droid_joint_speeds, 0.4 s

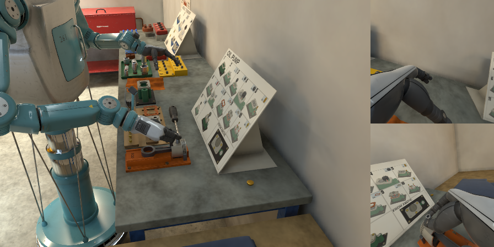R joints 14 50 -40 105 -15 -43 142, 530 -297 90, 66 50 -56, 60 -80 0, 1, tips 15 36 124, 16 59 125, 7 45 63. L joints -8 40 -12 124 5 -41 102, 460 245 133, 52 -63 -57, -77 -64 0, 96, tips 15 12 123, 21 -106 124, 4 -106 125. Torso joints 410. Base. Camera 590 -1082 588, -3 86 -50, 100 3 -1

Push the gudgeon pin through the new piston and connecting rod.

[0.00, 0.00, 0.00, 0.00, -0.01, 0.00, 0.00, 1.00, 0.000, 0.000, 0.000, 0.000, 0.000, 0.000, 0.000, 0.000, 0.000, 0.00, 0.00, 0.00, 0.00, 0.00, 0.00, 0.00, 0.00, 0.000, 0.000, 0.000, 0.000, 0.000, 0.000, 0.000, 0.000, 0.000, 0.000, 0.000, 0.000, 0.000]
